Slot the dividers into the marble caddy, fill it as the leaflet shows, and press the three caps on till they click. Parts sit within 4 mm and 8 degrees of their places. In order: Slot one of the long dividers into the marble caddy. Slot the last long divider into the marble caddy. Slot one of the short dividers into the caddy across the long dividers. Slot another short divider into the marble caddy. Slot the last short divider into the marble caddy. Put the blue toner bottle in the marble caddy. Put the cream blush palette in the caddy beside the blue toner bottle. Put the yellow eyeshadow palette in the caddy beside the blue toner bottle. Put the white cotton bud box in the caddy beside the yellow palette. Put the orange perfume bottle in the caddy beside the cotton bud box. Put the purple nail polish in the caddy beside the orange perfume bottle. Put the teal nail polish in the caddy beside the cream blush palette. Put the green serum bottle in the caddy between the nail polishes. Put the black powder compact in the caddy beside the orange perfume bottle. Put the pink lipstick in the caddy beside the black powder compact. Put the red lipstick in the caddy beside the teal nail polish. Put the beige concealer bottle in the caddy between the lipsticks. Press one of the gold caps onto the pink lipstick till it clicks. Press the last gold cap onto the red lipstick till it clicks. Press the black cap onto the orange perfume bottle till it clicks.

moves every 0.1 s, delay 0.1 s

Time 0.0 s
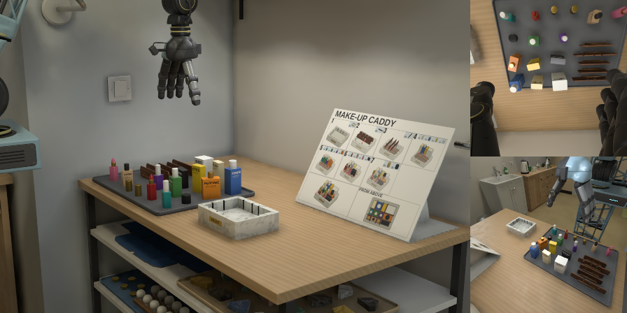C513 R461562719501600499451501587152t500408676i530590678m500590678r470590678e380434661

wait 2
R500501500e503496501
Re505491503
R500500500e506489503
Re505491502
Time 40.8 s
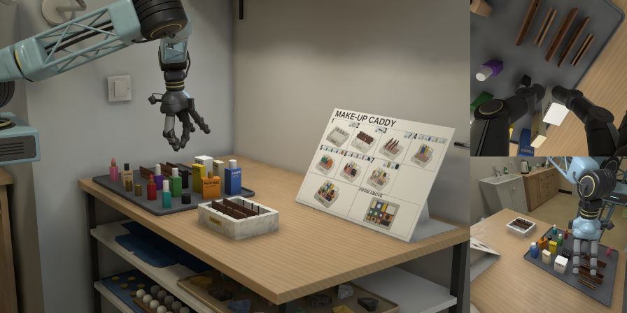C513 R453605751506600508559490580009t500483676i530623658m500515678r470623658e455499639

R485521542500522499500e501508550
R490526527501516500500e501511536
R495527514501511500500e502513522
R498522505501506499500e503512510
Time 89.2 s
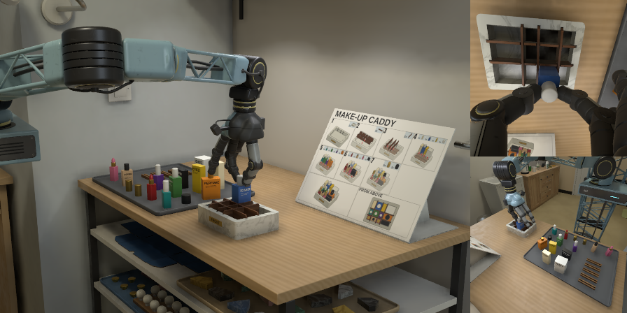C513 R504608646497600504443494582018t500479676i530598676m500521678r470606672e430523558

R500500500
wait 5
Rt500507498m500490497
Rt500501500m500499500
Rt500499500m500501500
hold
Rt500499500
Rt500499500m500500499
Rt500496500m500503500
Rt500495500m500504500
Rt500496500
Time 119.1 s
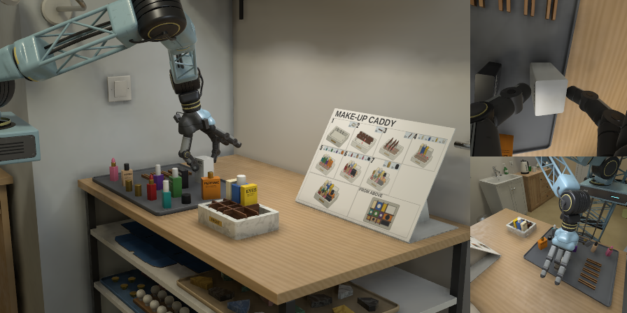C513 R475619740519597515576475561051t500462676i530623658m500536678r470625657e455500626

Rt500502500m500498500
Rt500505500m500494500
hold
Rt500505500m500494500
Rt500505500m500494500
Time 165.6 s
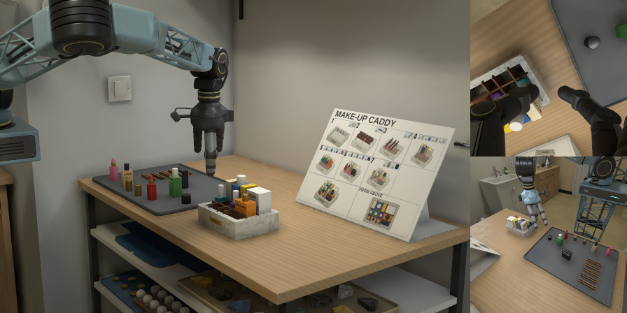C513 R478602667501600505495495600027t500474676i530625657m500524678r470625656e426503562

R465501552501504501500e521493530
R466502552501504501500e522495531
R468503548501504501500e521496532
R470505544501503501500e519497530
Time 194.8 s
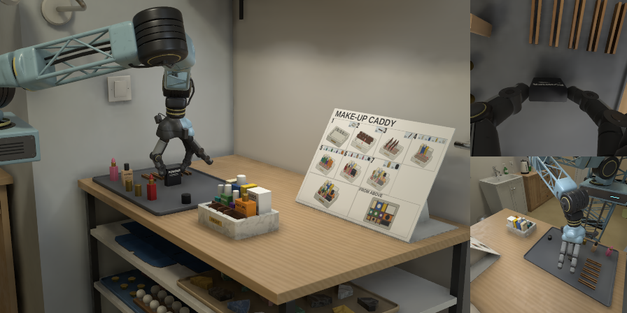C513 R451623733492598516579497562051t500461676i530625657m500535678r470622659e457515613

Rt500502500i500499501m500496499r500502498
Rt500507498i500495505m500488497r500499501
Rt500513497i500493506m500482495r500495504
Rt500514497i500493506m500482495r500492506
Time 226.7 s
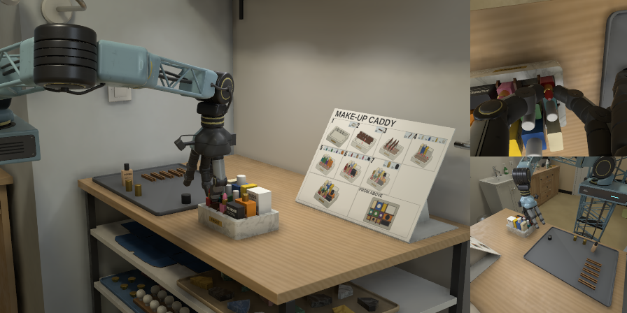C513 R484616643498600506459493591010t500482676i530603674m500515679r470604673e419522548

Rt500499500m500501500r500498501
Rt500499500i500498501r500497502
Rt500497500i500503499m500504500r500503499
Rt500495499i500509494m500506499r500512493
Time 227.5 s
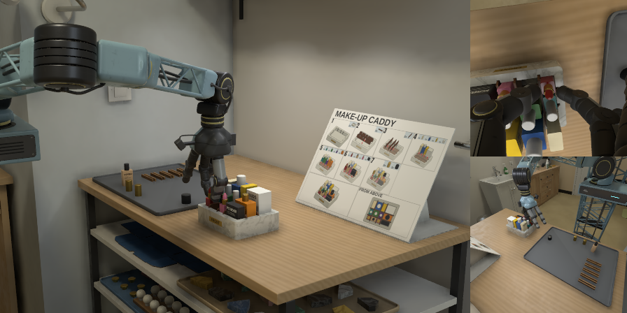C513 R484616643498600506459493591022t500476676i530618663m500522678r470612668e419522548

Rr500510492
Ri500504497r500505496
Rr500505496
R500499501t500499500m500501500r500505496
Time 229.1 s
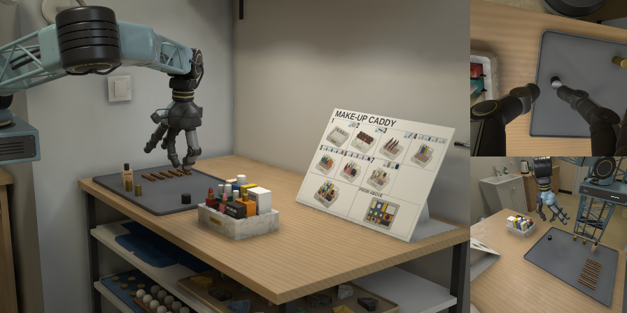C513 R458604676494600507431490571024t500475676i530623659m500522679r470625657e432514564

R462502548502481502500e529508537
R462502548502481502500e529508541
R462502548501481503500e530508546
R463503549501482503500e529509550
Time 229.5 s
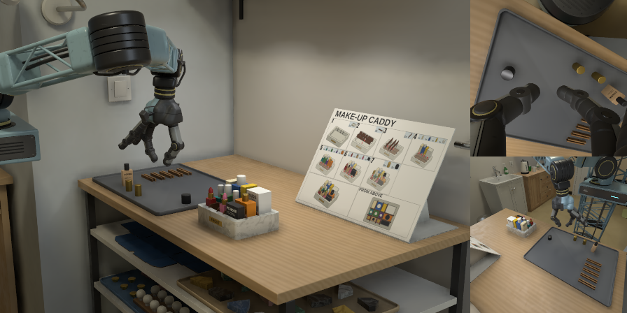C513 R442604698489599506413488548024t500475676i530623659m500522679r470625657e446517582

R463503549501483502500e527508553
R463503547501484502500e524507555
R465504545501487502500e520506555
R468505541501489502500e516507552
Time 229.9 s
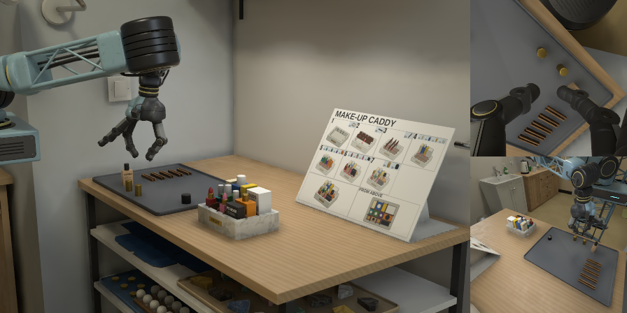C513 R426606719485599503404485525024t500475676i530623659m500522679r470625657e456519607

R473507533501491501500e512510543
R479509526501494501500e509510532
R488510516501497501500e505509521
R494510508501498500500
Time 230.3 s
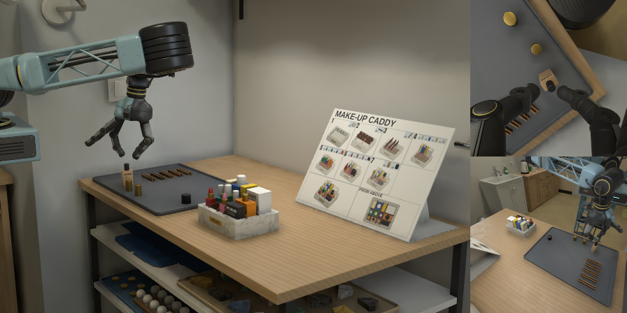C513 R415610733483599502402483513024t500475676i530623659m500522679r470625657e461523623

R498507502
R499502500
R500500500
hold
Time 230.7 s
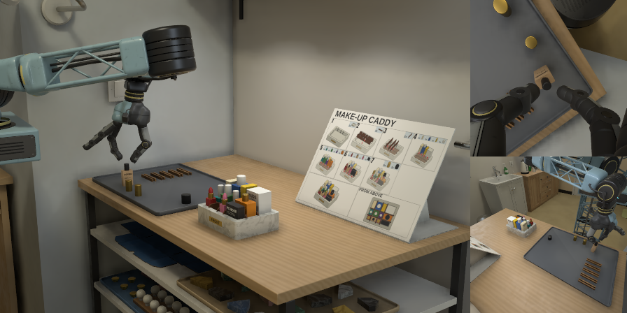C513 R414612734483599502402483512024t500475676i530623659m500522679r470625657e461524624

hold
R500502500500501500500
R500506501
R500511501500501501500
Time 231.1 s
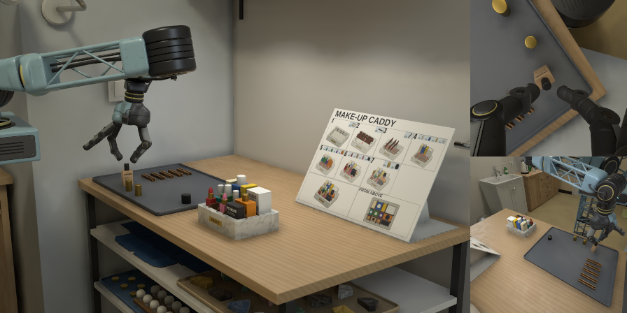C513 R414613734483599502402483513024t500475676i530623659m500522679r470625657e461524624

R500514501e502511501
R500512500500500500500e501509503
R500507500
hold
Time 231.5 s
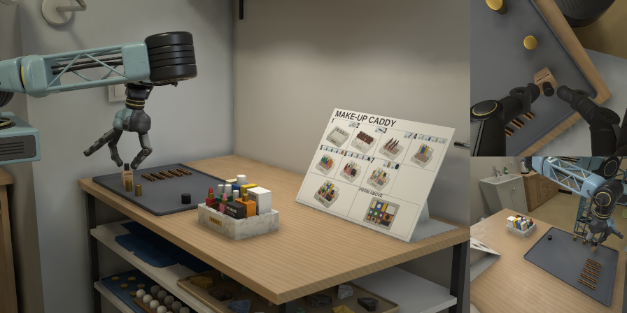C513 R414618734483598502402482514024t500475676i530623659m500522679r470625657e462528624

hold
Rt500502500i500502498m500497500
Rt500506500m500494500
hold
Rt500505500m500494500
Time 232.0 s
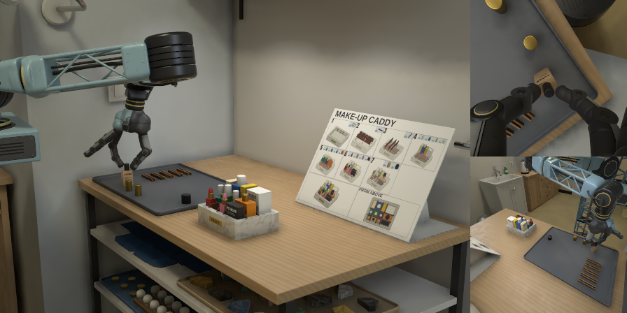C513 R414618734483598502402483514016t500479676i530622660m500518679r470625657e462528624

Rt500506500m500494500
Rt500501500m500498499
Rt500504498i500502498m500493497r500498502
Rt500506497i500498502m500488495r500495505
Rt500509496i500494505m500485494r500493506
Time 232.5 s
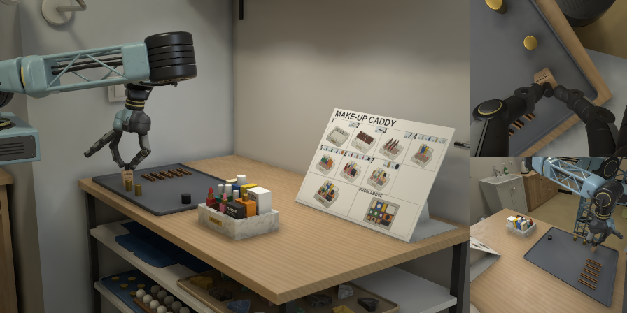C513 R414618734483598502402483513011t500481676i530620661m500516678r470623659e462528624

Ri500492507m500486494r500492506
Ri500491506r500492506
Rt500509497i500493505m500487495r500492506
Ri500493505r500492505
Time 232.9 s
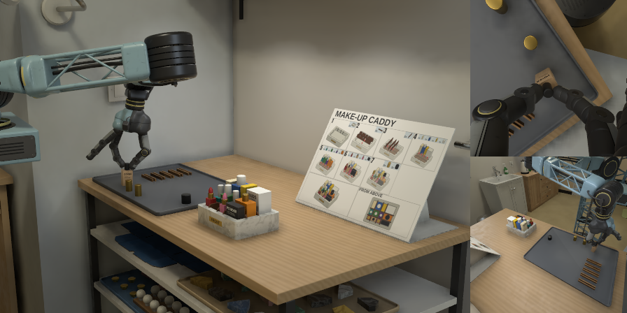C513 R414618734483598502402483513011t500481676i530610668m500515678r470613667e462528624

R500499500i500492505r500492505
R500492499500501500500i500495503r500492505
R501483498500502500500i500499500r500492505
R506475492500504500500i500498501r500492505e496486484
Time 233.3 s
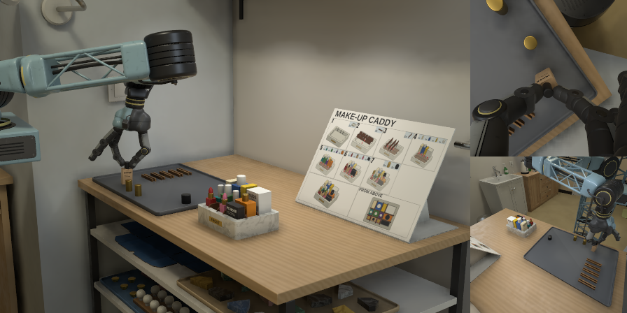C513 R414614734483599503403483515011t500481676i530604672m500515678r470604672e461525623

R512470484500506500500i500497502r500493504e493485473
R521470471500510500500i500495503e488484457
R529473461500513500500e483485444
R535479454500516501500i500499500e478488438
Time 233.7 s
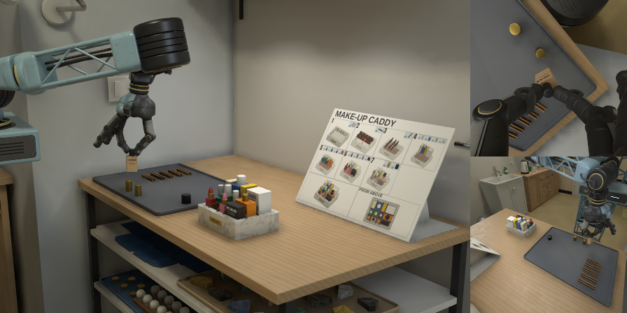C513 R423602722484599506406483529011t500481676i530601674m500515678r470598675e456518605

R538484452499518501500e474488437
R538487451499519500500i500499500r500499500e471491441
R538487450499520500500i500497501e469493444
R539488450499522500500e467492448
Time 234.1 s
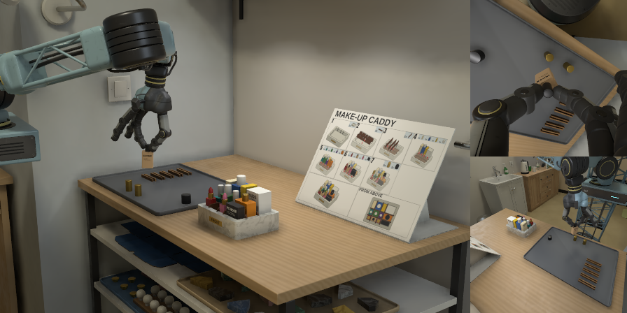C513 R442595698486598511420482558011t500481676i530598675m500515678r470597676e443515579

R539488450499522500500i500496501r500498501e466491454
R537488450499522500500e465491457
R538488450499523500500e465490462
R538488451499522499500e466491466
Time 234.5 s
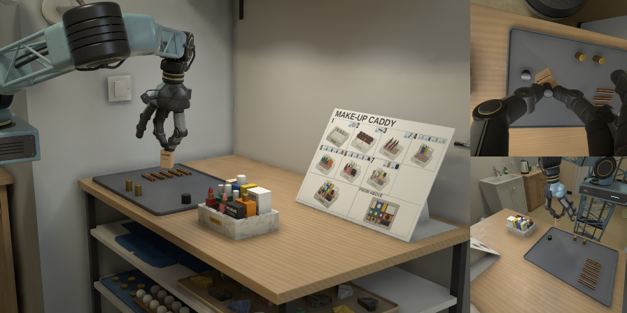C513 R459589675490598515445482582011t500481676i530595676m500515678r470595677e427511559

R538488451499521499500e469493472
R538488451500521500500e471493476
R539489451500520500500e474494480
R539493450499518500500e478497483
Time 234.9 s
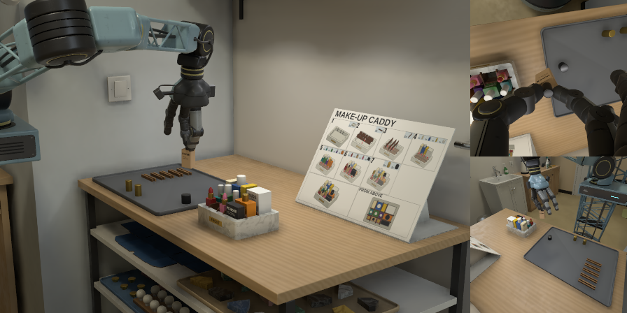C513 R473585656494598517469482593011t500481676i530595676m500515678r470595677e414509548

R538500451499516499500e483500487
R533513458499514499500e489506489
R526526467499511499500e494513491
R515533482499507499500e500516495
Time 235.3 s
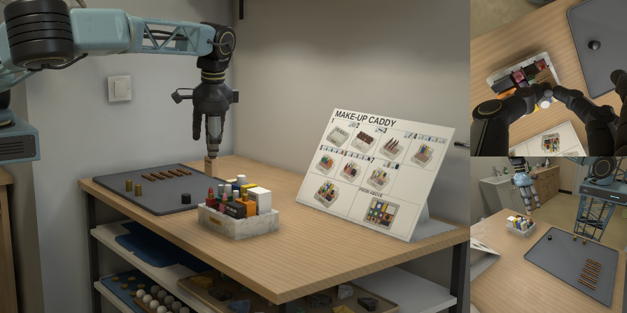C513 R488590637497598518490482598011t500481676i530595676m500515678r470595677e409512543

R505534494499504499500e502515497
R500526500
R499518501
R500508501
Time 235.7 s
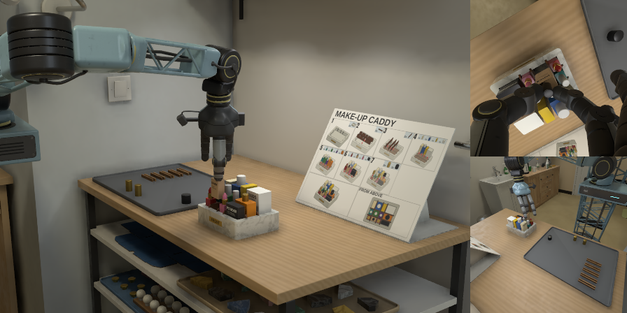C513 R489602636499599517493483598011t500481676i530595676m500515678r470595677e410517542

hold
hold
hold
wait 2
R499501500498500500500
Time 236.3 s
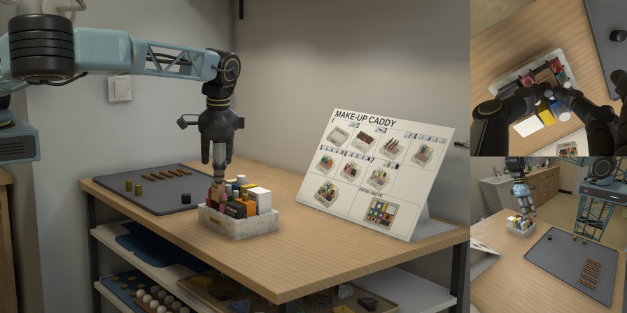C513 R489602636499599517493483598011t500481676i530595676m500515678r470595677e410517542

R499502499496500500500
R500504500
R500505500
R500505500
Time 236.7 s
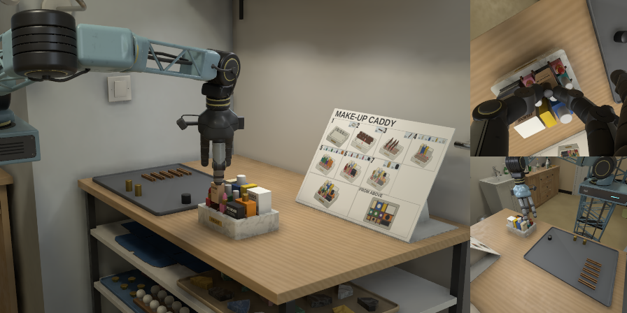C513 R489603636499599514493486599011t500481676i530595676m500515678r470595677e411516543

R500505500t500510496i500499501m500488496
R500505500e502505500
R500505500e502506500
R499505500
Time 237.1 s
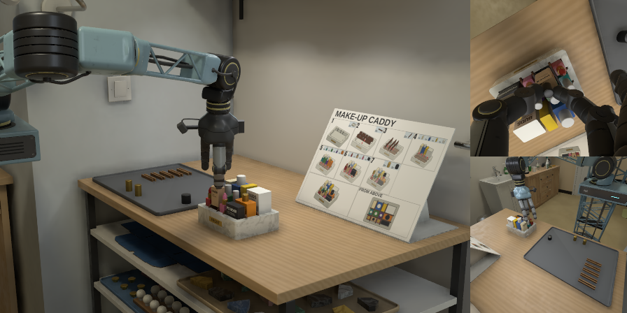C513 R489606636499599514493486599011t500481676i530595676m500515678r470595677e412518543

R499505500
R500504500
R500504500
R500505500
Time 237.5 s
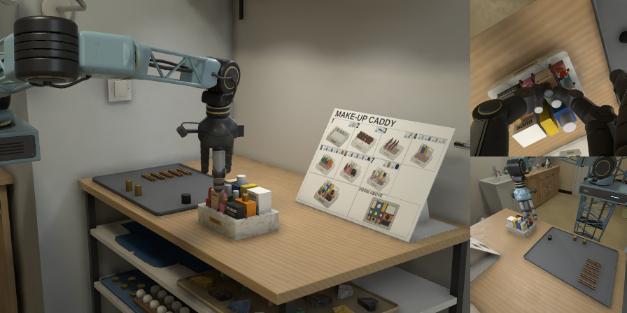C513 R489608636499599514493486599011t500481676i530594676m500515678r470595677e412519543

R500505500
R500505500
R500505500
R500505500
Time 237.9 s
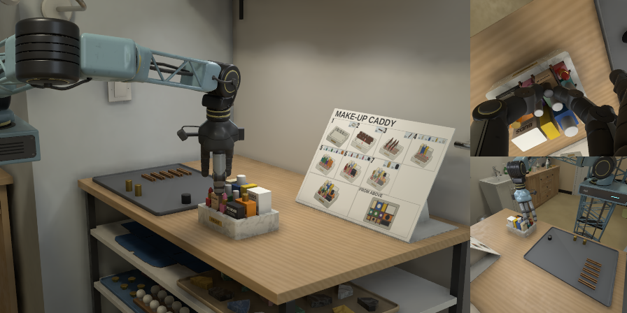C513 R489610636499599514493486599011t500481676i530594676m500515678r470595677e412519543

R500505500
R500505500e502504501
R500504500e502507500
R500505500
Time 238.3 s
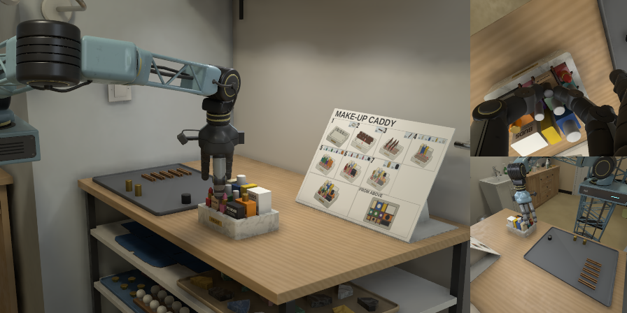C513 R489613635499599513493487599011t500481676i530594676m500515678r470595677e413521543

R500505500
hold
hold
hold
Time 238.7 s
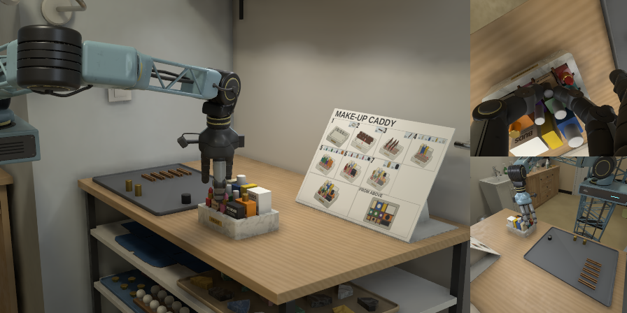C513 R489614635499599514493486599011t500481676i530594676m500515678r470595677e413522543

Rt500505498m500494498
Rt500499500m500499500
Rm500501500
Rt500499500
Rt500499500m500501500
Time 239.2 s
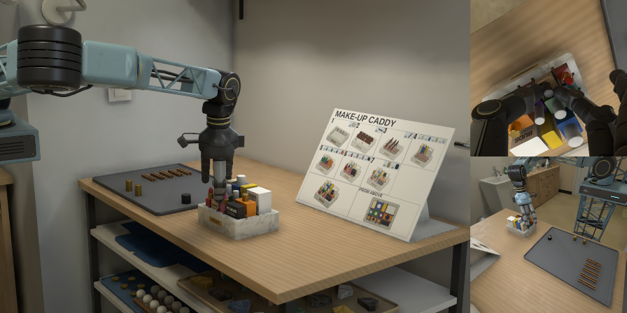C513 R489614635499599514493486599014t500480676i530594676m500517679r470595677e413522543

Rt500499500
Rt500497500m500503500
Rt500496500
Rt500498500
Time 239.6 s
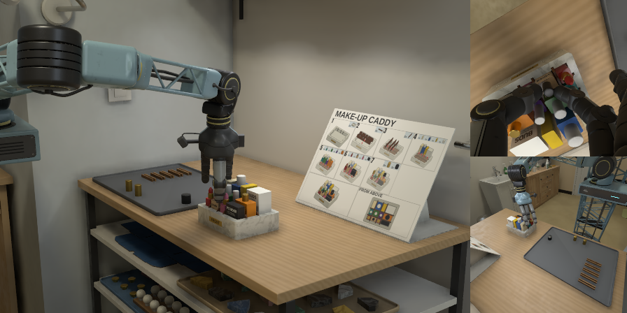C513 R489614635499599514493486599019t500477676i530594676m500520679r470595677e413522543

hold
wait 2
R499492500t500497500i500507497m500503500r500507496
R499483501500499500500t500493500i500517491m500506500r500517491
R495474506499496500500t500495500i500517491r500519489e499486503
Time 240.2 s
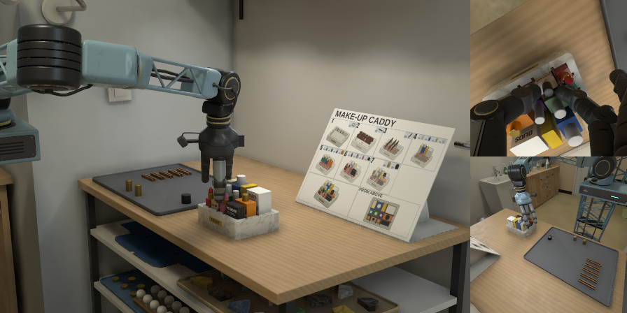C513 R489612635499599514493486599022t500476676i530597675m500521679r470598675e412520543

R488471513499491500500t500497500i500516490m500503499r500518488e500487504
R477478525499485500500i500514490r500512491e504489506
R465489537500480501500i500511491r500511491e510493510
R459500544499475500500i500509493e517498515
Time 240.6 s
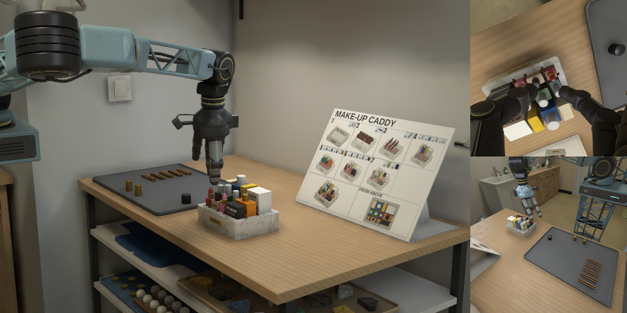C513 R482602644497599512476488596030t500472676i530618663m500525678r470618662e414515545

R458507546499471500500r500505496e522504517
R457511547499469500500i500505496e526508520
R457512547500467500500e529509525
R457513547500467500500e531509529
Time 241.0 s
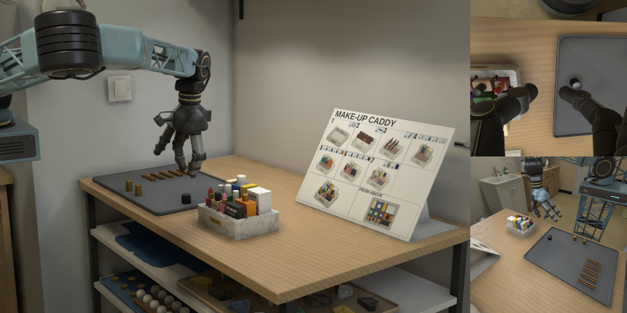C513 R463605664494599508437490577030t500472676i530623659m500525678r470625657e425517554

R457513546500467500500e533509534
R458513546500468499500e534510539
R458512545500470499500e534510543
R460513542500474500500e532510544
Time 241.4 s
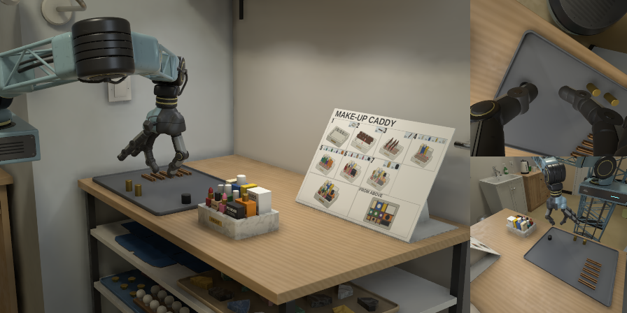C513 R444610684492600503408492537030t500472676i530625657m500525678r470625657e440520571

R463514539500478500500e529510543
R470515532500483500500e524511539
R477515525500488500500e518510531
R486514516501493500500e511509519
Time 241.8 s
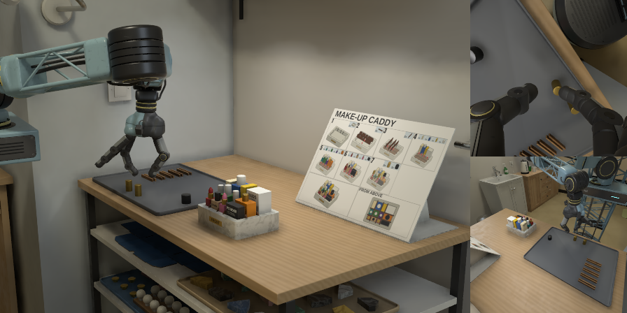C513 R430617700492600500401492507030t500472676i530625657m500525678r470625657e451524589

R492512508501496500500e506510509
R497507502
hold
hold
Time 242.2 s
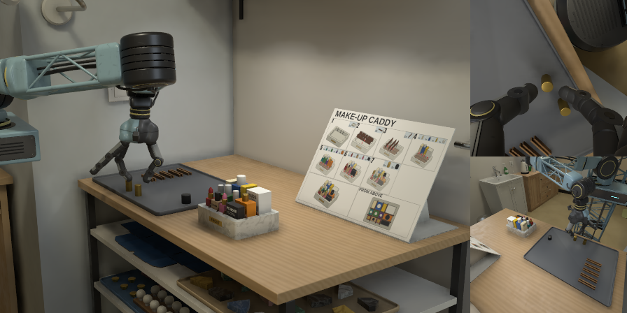C513 R427621703493600500400493502030t500472676i530625657m500525678r470625657e452527592

R500502501
R500505502
R500506502
R501505501
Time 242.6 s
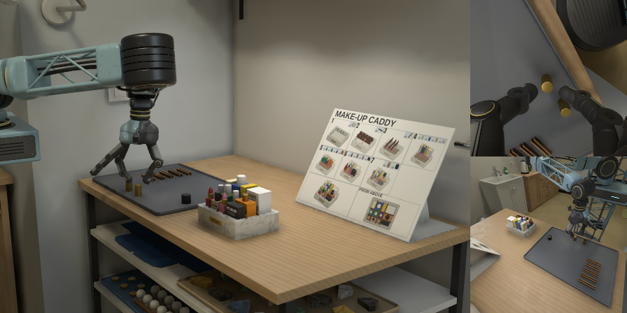C513 R427622704492600500400492502030t500472676i530625657m500525678r470625657e453528593

R501508500
R500511500
R499510500
R500506500e501507499
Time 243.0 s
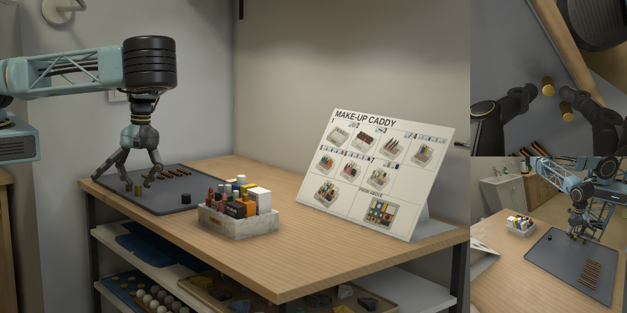C513 R427626704492600500400492502030t500472676i530625657m500525678r470625657e453530593

hold
hold
hold
Rt500502500m500499500
Rt500505500m500496500
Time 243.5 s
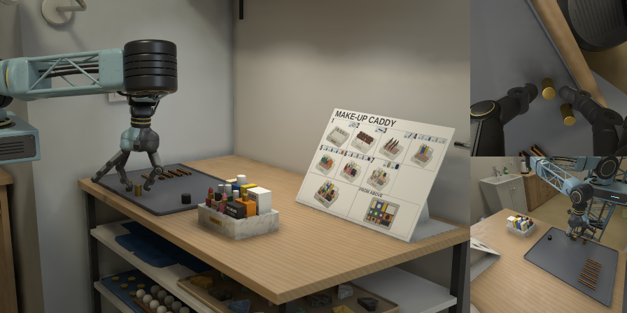C513 R427627704492600500400492502030t500472676i530625657m500525678r470625657e453531593

hold
Rt500505500m500496500
Rt500505500m500496500
Rt500505500m500496500
